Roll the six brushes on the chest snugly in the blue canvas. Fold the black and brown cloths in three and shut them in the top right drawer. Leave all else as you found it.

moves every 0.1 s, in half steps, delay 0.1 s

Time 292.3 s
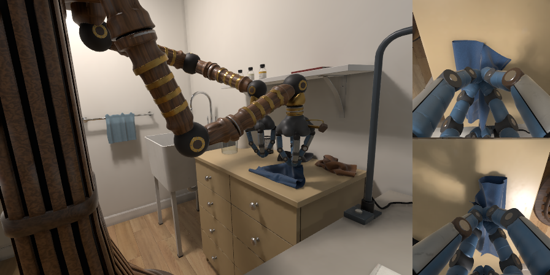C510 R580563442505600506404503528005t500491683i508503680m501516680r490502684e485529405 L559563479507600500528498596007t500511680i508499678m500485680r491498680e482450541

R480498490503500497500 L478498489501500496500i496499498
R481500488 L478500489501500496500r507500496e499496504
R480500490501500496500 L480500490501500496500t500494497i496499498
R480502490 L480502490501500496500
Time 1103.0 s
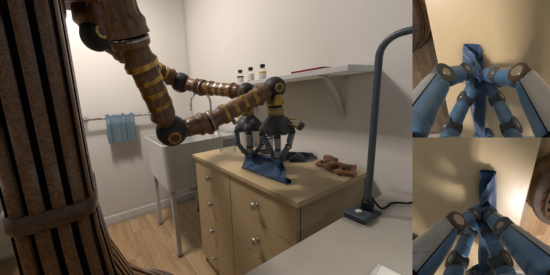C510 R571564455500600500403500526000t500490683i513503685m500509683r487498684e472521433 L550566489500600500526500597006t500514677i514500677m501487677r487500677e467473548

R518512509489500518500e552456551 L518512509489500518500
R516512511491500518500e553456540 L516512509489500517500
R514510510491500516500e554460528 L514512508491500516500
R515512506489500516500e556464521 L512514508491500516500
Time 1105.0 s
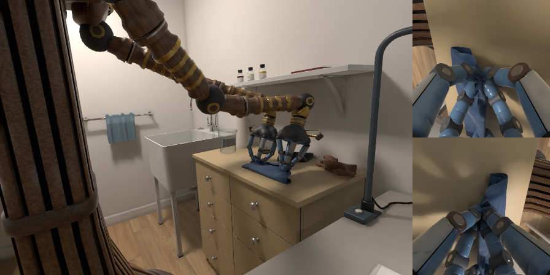C510 R579574459465591479409472529000t500490683i513503685m500509683r487498684e503499444 L558576493465592480521528594006t500514677i514500677m501488677r487500677e485474518

hold
hold
hold
hold
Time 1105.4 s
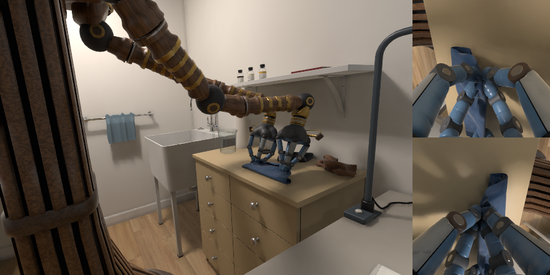C510 R579574459465591479409472529000t500490683i513503685m500509683r487498684e503499444 L558575493465592480521528594006t500514677i514500677m501487677r487500677e485474519

hold
hold
hold
hold
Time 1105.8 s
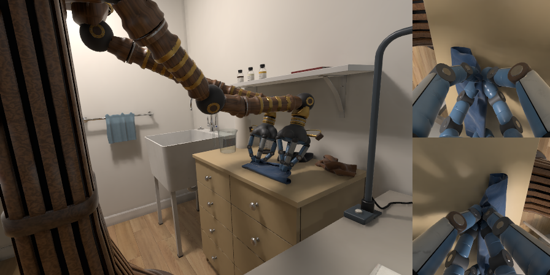C510 R579574459465591479409472529000t500490683i513503685m500509683r487498684e503499444 L558575493465592480521528594006t500514677i514500677m501487677r487500677e485474518

hold
hold
hold
hold
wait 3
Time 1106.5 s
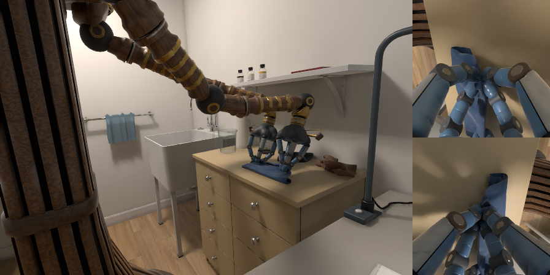C510 R579574459465591479409472529000t500490683i513503685m500509683r487498684e503499444 L558575493465592480521528594006t500514677i514500677m501487677r487500677e485474519

hold
hold
hold
hold
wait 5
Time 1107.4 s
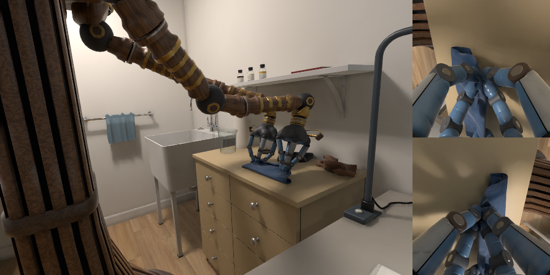C510 R579574459465591479409472529000t500490683i513503685m500509683r487498684e503499444 L558575493465592480521528594006t500514677i514500677m501487677r487500677e485474519

hold
hold
hold
hold
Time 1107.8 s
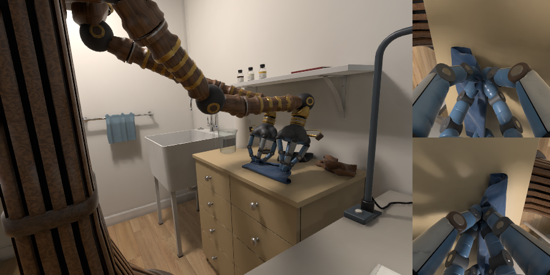C510 R579574459465591479409472529000t500490683i513503685m500509683r487498684e503499444 L558575493465592480521528594006t500514677i514500677m501487677r487500677e485474519

hold
hold
hold
hold
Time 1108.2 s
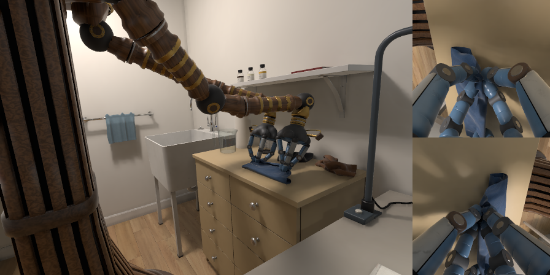C510 R579574459465591479409472529000t500490683i513503685m500509683r487498684e503499444 L558575493465592480521528594006t500514677i514500677m501487677r487500677e485474518

hold
hold
hold
hold
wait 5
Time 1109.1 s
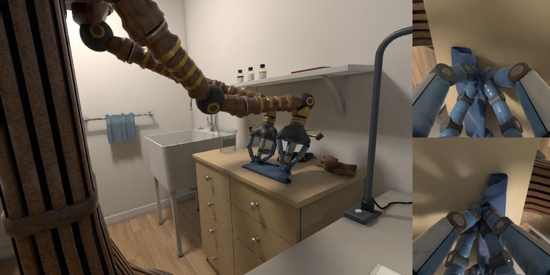C510 R579574459465591479409472529000t500490683i513503685m500509683r487498684e503499444 L558575493465592480521528594006t500514677i514500677m501487677r487500677e485474519

hold
hold
hold
hold
hold
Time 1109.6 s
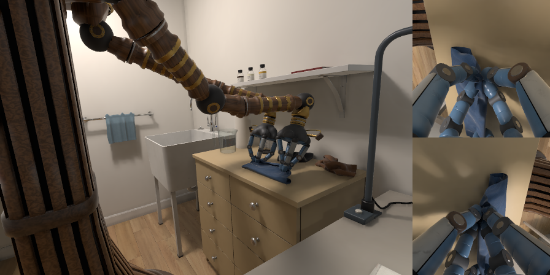C510 R579574459465591479409472529000t500490683i513503685m500509683r487498684e503499444 L558575493465592480521528594006t500514677i514500677m501487677r487500677e485474519

hold
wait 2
R498500499 L494498498
R498502499 L496502499
R498504501502500501500 L496504501
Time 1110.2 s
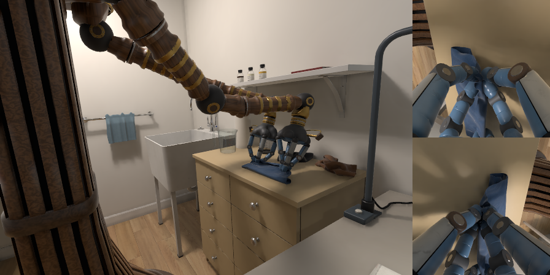C510 R579575459465591479409472529000t500490683i513503685m500509683r487498684e503499444 L558576493465592480521528594006t500514677i514500677m501487677r487500677e485474518

R498506499 L496506499
R498508499 L496506499
R498508499 L496506499
R496506499501500498500 L496506501
